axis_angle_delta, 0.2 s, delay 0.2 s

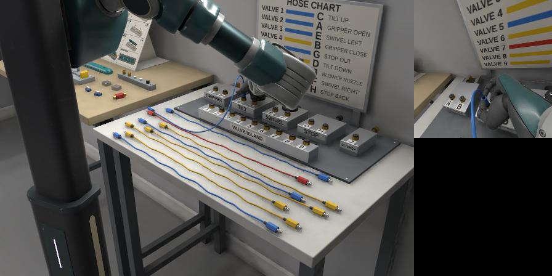R 598 -155 73, 24 75 -61, 95 -30 1, 0, tips 17 37 106, 18 61 108, 6 44 64, -10 41 57, -21 41 52. Base. Camera -656 -643 600, 79 39 -46, 43 -90 -2

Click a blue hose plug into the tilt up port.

position: -0.4 0.0 -1.5; rotation: -0.20 0.95 -0.22 0.4; gripper: 0.0; thumb: 0.3 1.6 -1.0; index: 0.4 -1.6 -1.0; middle: 0.0 0.1 -0.2; ring: -0.1 0.1 0.0; little: 0.0 0.1 -0.1
base: 0.0 0.0 0.0
